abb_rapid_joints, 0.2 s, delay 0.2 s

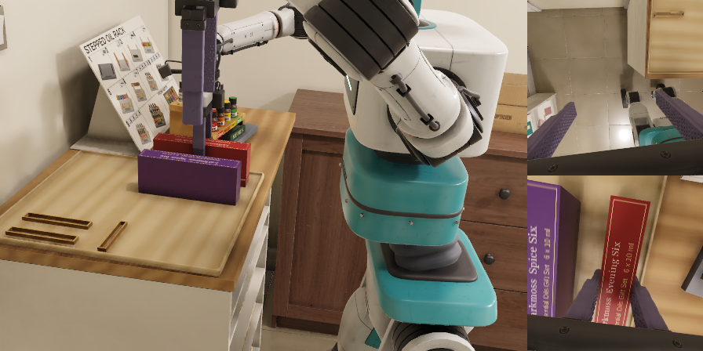R joints 88 61 -94 110 -94 86 57, 428 -293 61, 0 -1 -100, -13 -99 1, 41. L joints 140 48 -103 101 -53 108 -125, 370 239 368, 0 0 -100, 0 -100 0, 128. Torso joints 381. Base. Camera 267 1065 631, 1 -91 -41, -100 -4 6
T_ROB_R: MoveAbsJ [87.6,60.9,-93.7,110.0,-93.6,85.5,56.7], vmax, fine, tool0;
T_ROB_R: g_MoveTo 41.3;
T_ROB_L: MoveAbsJ [139.8,48.4,-102.5,100.9,-52.6,108.2,-124.9], vmax, fine, tool0;
T_ROB_L: g_MoveTo 128.0;
Set_torso [381.0];
Set_base [0.0,0.0,0.0];

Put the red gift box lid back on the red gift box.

T_ROB_R: MoveAbsJ [86.6,60.6,-94.1,109.2,-94.2,84.5,56.5], vmax, fine, tool0;
T_ROB_R: g_MoveTo 28.3;
T_ROB_L: MoveAbsJ [139.7,48.3,-102.6,100.7,-52.6,108.2,-125.0], vmax, fine, tool0;
